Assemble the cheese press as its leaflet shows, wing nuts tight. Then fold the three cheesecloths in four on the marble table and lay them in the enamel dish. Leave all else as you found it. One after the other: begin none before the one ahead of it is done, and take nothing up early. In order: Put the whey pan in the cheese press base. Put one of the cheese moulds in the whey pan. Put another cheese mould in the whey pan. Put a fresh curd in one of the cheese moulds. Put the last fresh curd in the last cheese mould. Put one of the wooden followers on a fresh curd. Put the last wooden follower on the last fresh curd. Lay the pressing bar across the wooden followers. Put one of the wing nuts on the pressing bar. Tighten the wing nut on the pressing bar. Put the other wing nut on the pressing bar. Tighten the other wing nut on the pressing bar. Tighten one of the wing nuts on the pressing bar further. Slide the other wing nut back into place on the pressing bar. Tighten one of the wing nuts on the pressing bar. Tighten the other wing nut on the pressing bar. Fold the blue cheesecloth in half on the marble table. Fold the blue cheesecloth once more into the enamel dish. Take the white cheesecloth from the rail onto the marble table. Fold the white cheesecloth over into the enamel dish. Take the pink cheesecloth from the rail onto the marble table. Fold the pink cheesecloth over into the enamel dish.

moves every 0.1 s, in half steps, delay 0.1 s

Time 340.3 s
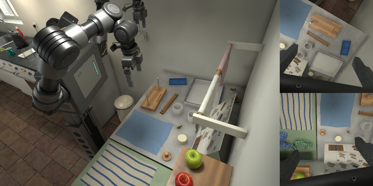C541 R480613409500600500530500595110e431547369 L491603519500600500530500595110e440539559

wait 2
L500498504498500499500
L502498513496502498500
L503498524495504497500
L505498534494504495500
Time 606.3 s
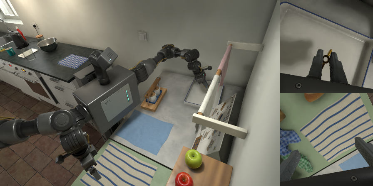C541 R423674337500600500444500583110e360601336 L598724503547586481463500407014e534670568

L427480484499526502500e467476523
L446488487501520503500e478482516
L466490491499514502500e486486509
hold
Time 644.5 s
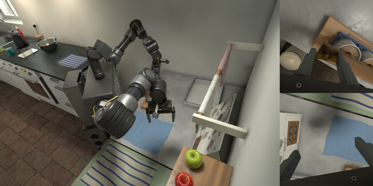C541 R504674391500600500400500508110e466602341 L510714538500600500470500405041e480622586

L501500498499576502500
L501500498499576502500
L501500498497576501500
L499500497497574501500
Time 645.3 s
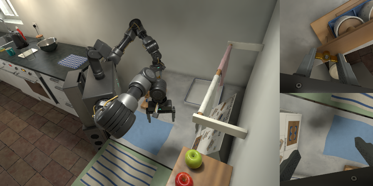C541 R504674391500600500400500508110e466602340 L510714538500600501402500479041e479620585

L499500497497576501500
L499500497497576501500e496494498
L499500497499574502500
L499498497499574502500
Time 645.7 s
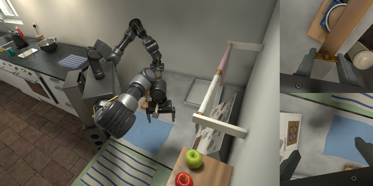C541 R504674391500600500400500508110e466602340 L510714538500600500403500524041e479620585

L499498497499576502500
L497498496499570502500
L496498498499546502500
hold
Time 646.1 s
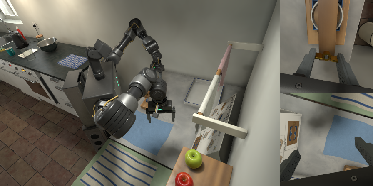C541 R504674391500600500400500508110e466602340 L511714538500600500426500568041e479619585

hold
hold
L496498498500500500517
hold
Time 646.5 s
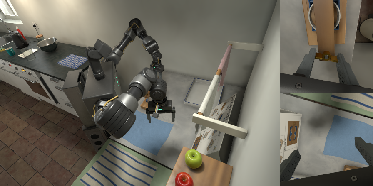C541 R504674391500600500400500508110e466602340 L511714538500600500429500570041e479619585

hold
L496498498499498502500
L500500500
hold
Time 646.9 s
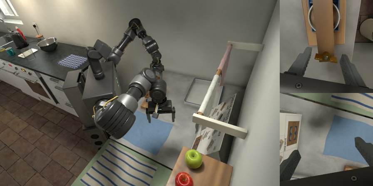C541 R504674391500600500400500508110e466602340 L510714538500600500429500570058e479619585

L502502501500476500500
L500500500500434500500e499498497
L498498499502400501500
L498498499502388501500
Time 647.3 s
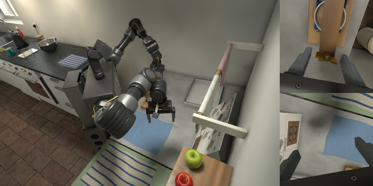C541 R504674391500600500400500508110e466602341 L510714538499600500408500539058e479619584

L500500500500388500500
L501502503500386500500e500506504
L499500502500388500500
L498498499502388501500
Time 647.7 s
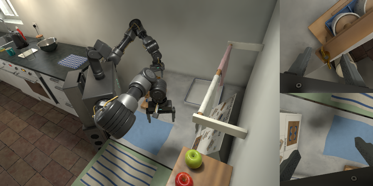C541 R504674391500600500400500508110e466602341 L510714538499600500408499462058e479621585

L498500499502388501500
L500500500503386499500e502502501
L500500500501386498500
L500500500500388500500
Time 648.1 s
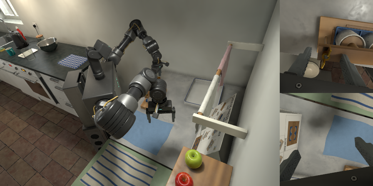C541 R504674391500600500400500508110e466602341 L510714538500600500461500408058e479622586

L500500500500386500500e501504503
L500500500502388501500
L500500500502386501500
L500500500500386500500e501506503
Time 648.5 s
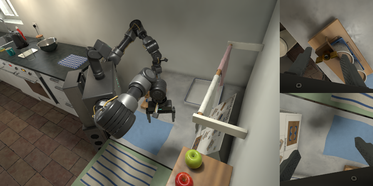C541 R504674391500600500400500508110e466602340 L510714538499600500537500407058e480623586

L500500500501410498500
L500500500500452500500
L500500500500486500500
hold
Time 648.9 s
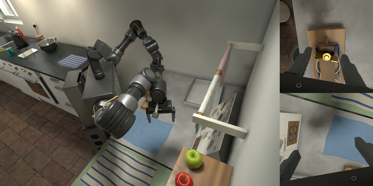C541 R504674391500600500400500508110e466602340 L510714538500600500572500430058e480623587

hold
L500500500500500500491
hold
hold
hold
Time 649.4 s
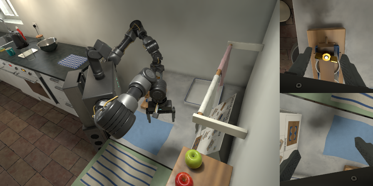C541 R504674391500600500400500508110e466602340 L510714538500600500572500430049e480623587

L498498499500502500494
hold
L500500500500500500500
hold
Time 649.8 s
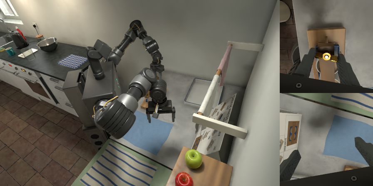C541 R504674391500600500400500508110e466602340 L510714538500600500571500430043e480623587

L500500500500500500491
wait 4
L500500500500500500504
hold
hold
hold
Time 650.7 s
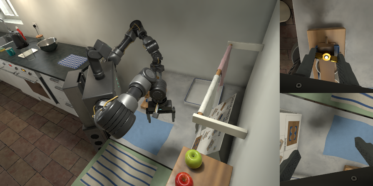C541 R504674391500600500400500508110e466602340 L510714538500600500571500430041e480623587

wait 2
L500500500500528500500
L500500500500558500500
L500500500500576500500
L500498500500576500500e497492496
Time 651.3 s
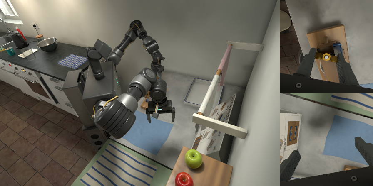C541 R504674391500600500400500508110e466602340 L510714538500600500546500411041e480623587

L500498500500574500500
L501498498500576500500
L501498498500576500500
L501498498498576499500e497492496
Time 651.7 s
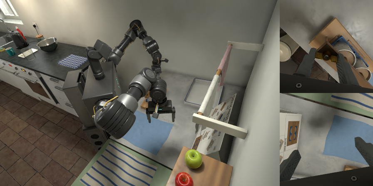C541 R504674391500600500400500508110e466602341 L510714538500600500496500400041e480623586

L501498498497576501500
L501498498500576500500
L501498498500574500500
L501498498497574501500
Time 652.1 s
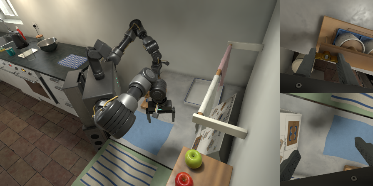C541 R504674391500600500400500508110e466602341 L510714538500600500446500416041e480621586

L499498497497574501500
L499498497498576499500e497492496
L499498497497576501500
L499498497499574502500
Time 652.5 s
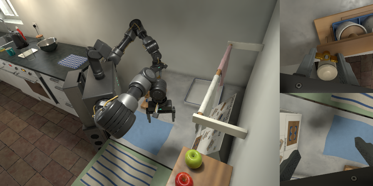C541 R504674391500600500400500508110e466602340 L510714538500600500411500454041e479620585

L499498497499574502500
L499498497497576501500
L499498497497576501500e496494498
L499498497499574502500
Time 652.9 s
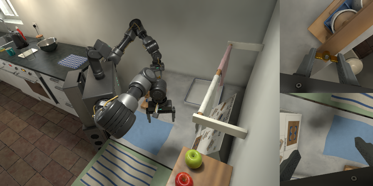C541 R504674391500600500400500508110e466602340 L510715538500600500400500505041e479620585

L499498497499574502500
L499498497499574502500
L499498497499576502500
L499498497499570502500e497494496
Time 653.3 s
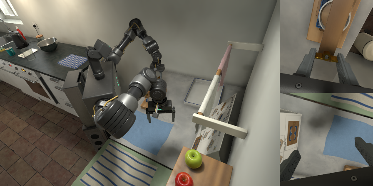C541 R504674391500600500400500508110e466602340 L511715538500600500416500554041e479619585

L499498497499546502500
L499498497499518502500
hold
hold
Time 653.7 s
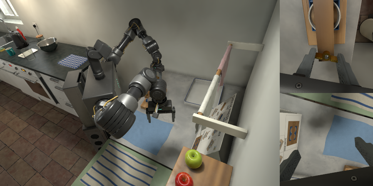C541 R504674391500600500400500508110e466602341 L511715538500600500429500570041e479619584

L499498497500500500517
hold
hold
hold
L497500501499492502500
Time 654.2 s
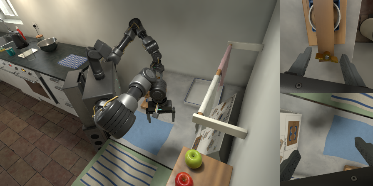C541 R504674391500600500400500508110e466602341 L511714538500600500429500571058e479619584

L499500502499456502500
L499500502500416500500
L500500500502390501500e503504504
L498500499502386501500
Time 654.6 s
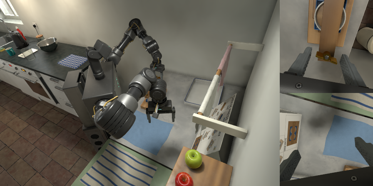C541 R504674391500600500400500508110e466602341 L510714538500600500412500548058e479620585

L500500500500386500500
L500500500501388498500e498504504
L499500502501388498500
L500500500502386501500
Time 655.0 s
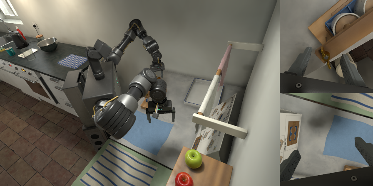C541 R504674391500600500400500508110e466602341 L510714538500600500407500463058e479621585

L500500500500386500500e502502501
L500500500500386500500
L500500500500388500500
L500500500502388501500
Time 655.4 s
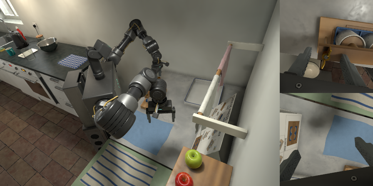C541 R504674391500600500400500508110e466602340 L510714538500600500461500408058e479622586

L500500500502388501500e503504499
L498500499502388501500
L498500499500386500500
L500500500500394500500e501504503
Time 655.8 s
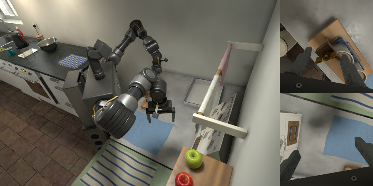C541 R504674391500600500400500508110e466602341 L510714538499600500528500404058e480623586

L499500502500430500500
hold
hold
L501500498500500500500
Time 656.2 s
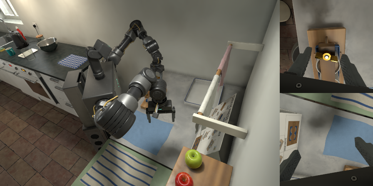C541 R504674391500600500400500508110e466602340 L510714538499600500571500430058e480623587

hold
hold
L501500503500500500491
L501500503500500500485
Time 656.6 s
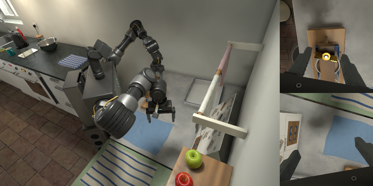C541 R504674391500600500400500508110e466602340 L510714538499600500571500430058e480623587

hold
hold
hold
L500500500500500500492
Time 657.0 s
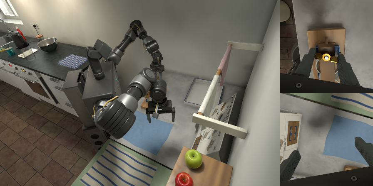C541 R504674391500600500400500508110e466602340 L510714538499600500571500430043e480623587

hold
hold
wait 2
L500500500500530500500
L500500500500558500500
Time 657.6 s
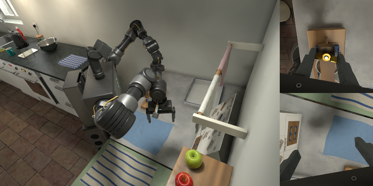C541 R504674391500600500400500508110e466602340 L510714538499600500571500429041e480623587

L500500500500574500500
L500500500500574500500
L500500500500574500500e497492496
L500500500498574499500
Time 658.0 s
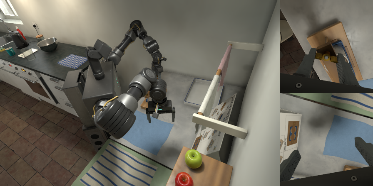C541 R504674391500600500400500508110e466602340 L510715538499600500528500404041e480623586

L500500500498576499500
L500500500498576499500
L500500500498576499500e499494497
L500500500498576499500
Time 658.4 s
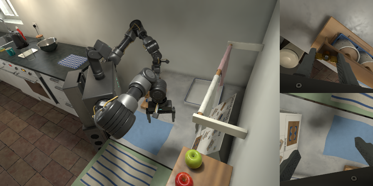C541 R504674391500600500400500508110e466602341 L510715538499600500476500403041e480622586

L500500500498576499500
L500500500498576499500
L500500500499574502500
L500500500499574502500e497494496
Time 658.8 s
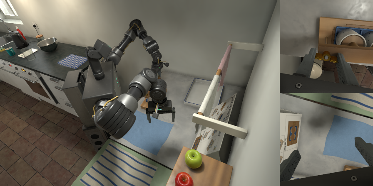C541 R504674391500600500400500508110e466602340 L510715538500600500430500428041e480622586

L500500500497574501500
L500500500497576501500
L500500500497576501500
L500500500499574502500e499492497
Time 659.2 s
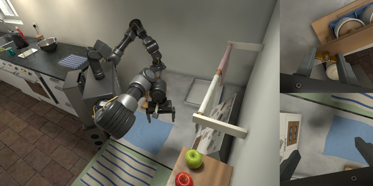C541 R504674391500600500400500508110e466602341 L510715538500600500404500472041e479621585

L500500500499576502500
L500500500499576502500
L500500500499576502500
L500498500499574502500
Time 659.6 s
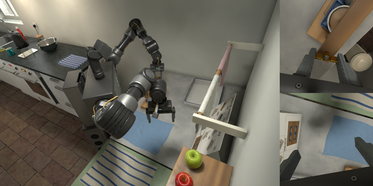C541 R504674391500600500400500508110e466602340 L510715538500600500402500518041e479620585

L500498500499574502500e497492496
L500498500500570500500
L500498500500546500500
L500498500500520500500
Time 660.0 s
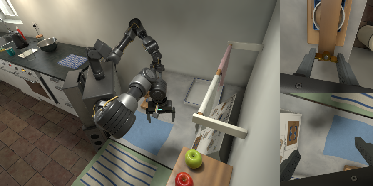C541 R504674391500600500400500508110e466602341 L510715538500600500426500567041e479619584

hold
hold
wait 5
L500498500500500500517
hold
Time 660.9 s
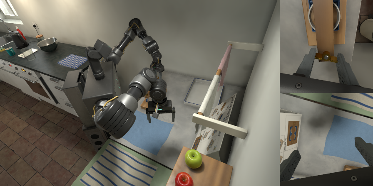C541 R504674391500600500400500508110e466602341 L510715538500600500429500570041e479619584

hold
hold
L500498500
hold
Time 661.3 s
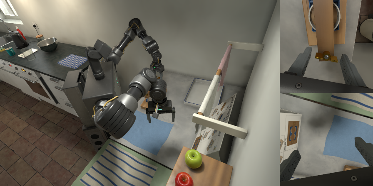C541 R504674391500600500400500508110e466602341 L510714538500600500429500570058e479619584

L500500500500476500500
L500500500500434500500
L500500500500402500500e502504501
L500500500502388501500
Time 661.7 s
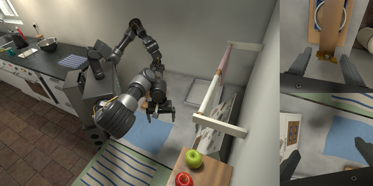C541 R504674391500600500400500508110e466602341 L511714538500600500412500548058e479619585

L500500500502386501500
L500500500500388500500e501506503
L500500500500386500500
L497500501500386500500
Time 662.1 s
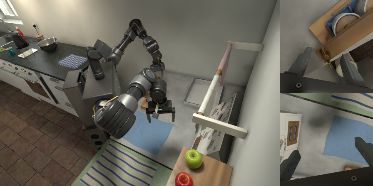C541 R504674391500600500400500508110e466602340 L511714538499600500407499463058e479620585

L498500499500386500500e501506503
L500500500500388500500
L500500500502388501500
L500500500502386501500e502504501
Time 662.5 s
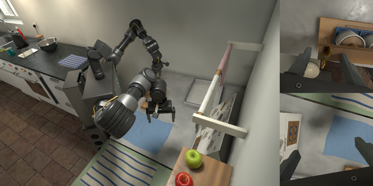C541 R504674391500600500400500508110e466602341 L511714538499600500461499408058e479622586

L500500500502386501500
L500500500501386498500
L500500500501388498500e501504503
L500500500500386500500
